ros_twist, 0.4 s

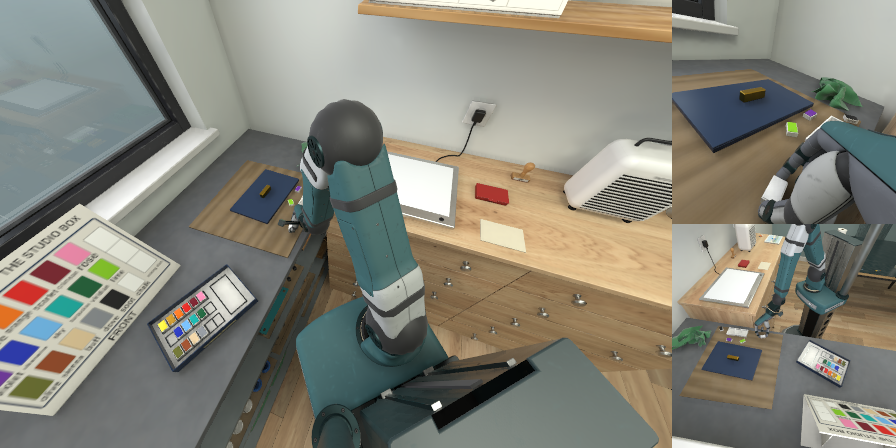R 525 115 23, 18 43 -88, 93 -37 0, 15, tips 16 25 125, 15 67 126, 7 43 73. Base. Camera 7 145 710, 54 -22 -81, -37 -93 0

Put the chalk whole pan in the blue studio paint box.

twist: {linear: {x: 0.000, y: 0.000, z: 0.026}, angular: {x: 0.00, y: 0.00, z: 0.00}}
gripper: {position: 0.000}
thumb: {thumb_x: -0.001, thumb_y: 0.014, thumb_z: -0.003}
index: {index_x: 0.002, index_y: -0.012, index_z: -0.004}
middle: {middle_x: 0.000, middle_y: 0.000, middle_z: -0.009}
cmd_vel: {linear: {x: 0.000, y: 0.000}, angular: {z: 0.000}}
